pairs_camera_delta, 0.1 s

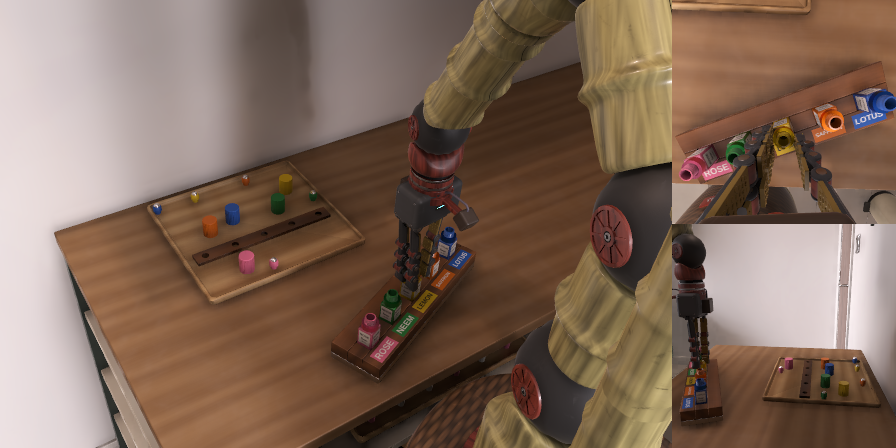R 130 74 1128, -4 76 65, 79 -37 48, 25. Base. Camera 878, 4 -76 -65

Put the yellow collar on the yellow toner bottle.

position x=-1 y=+3 z=+2 grip=-5 | base forward=+0 left=+0 turn_left=+0.0
